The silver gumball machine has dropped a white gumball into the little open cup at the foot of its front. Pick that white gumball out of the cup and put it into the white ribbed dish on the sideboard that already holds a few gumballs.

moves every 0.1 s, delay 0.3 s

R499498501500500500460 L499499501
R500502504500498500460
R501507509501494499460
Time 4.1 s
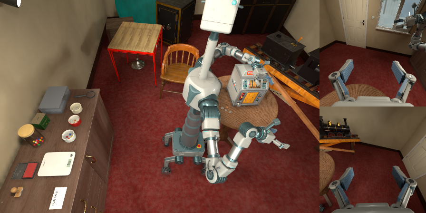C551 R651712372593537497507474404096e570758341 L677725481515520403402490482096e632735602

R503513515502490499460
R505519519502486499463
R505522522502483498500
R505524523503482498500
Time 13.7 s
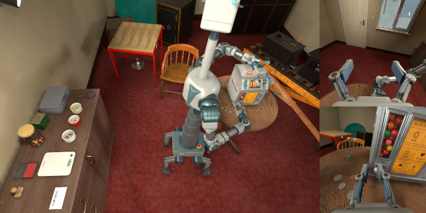C551 R659807505498509600598479503024e588810417 L677725482515520403402490482096e632735602

R505498501495501508500
R506499502495501510500
R505500504496501510500e508498505
R501501505497501508500e504499507
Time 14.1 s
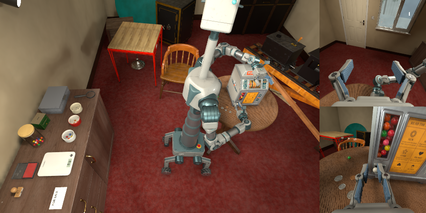C551 R660806504498511599599484504024e590810416 L677725482515520403402490482096e632735602

R500500505498501504500
R499501503
R499500501
hold
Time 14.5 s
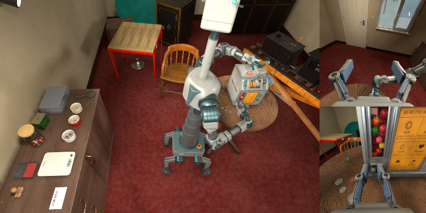C551 R663807506497516599600499503024e593809418 L677725482515520403402490482096e632735602

hold
hold
hold
R499499499500500500494
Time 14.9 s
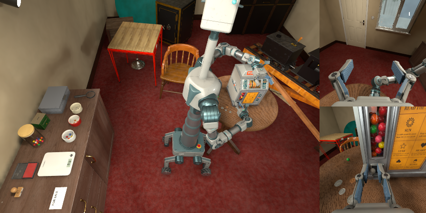C551 R663808507498517598600500502024e593809418 L677725482515520403402490482096e632735602

hold
hold
hold
R499498499500500500494
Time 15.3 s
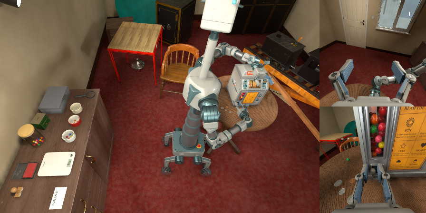C551 R663808507498517598600500502022e593809418 L677725482515520403402490482096e632735602

hold
hold
hold
R499499499
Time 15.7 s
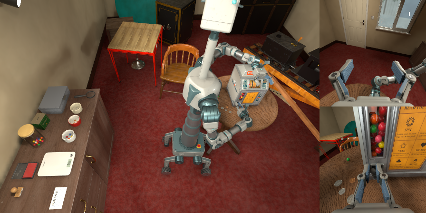C551 R663808507498518598600500502015e593809418 L677725482515520403402490482096e632735602

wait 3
R499494494
R499489487
R500484479499502501500
R500481472498505502500
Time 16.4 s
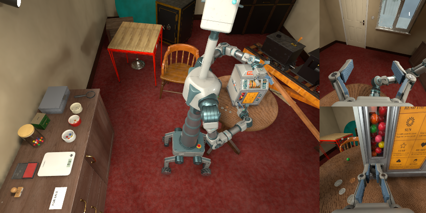C551 R663808507498518598600500502014e593809418 L677725482515520403402490482096e632735602

R501478463497508504500e491500477
R502476456496512507500e488499474
R503479452494514508500e487498472
R504483452494515508500e488496473
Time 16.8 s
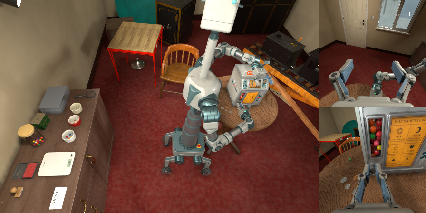C551 R663802499501520598600502498014e592809411 L677725482515519403402490482096e632735602

R505487452494516508500e488495474
R506491452494516508500e489494475
R506493453494515508500e491494477
R506494453494515509500e492493479
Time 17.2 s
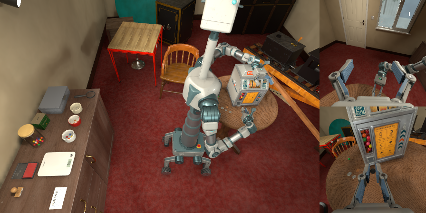C551 R664793479519529594597512477014e586808399 L677725482515519403402490482096e632735602

R506494453494516509500e493492480
R506494452493516508500e495491479
R506495453493516508500e497491480
R506494453494516508500e499490481
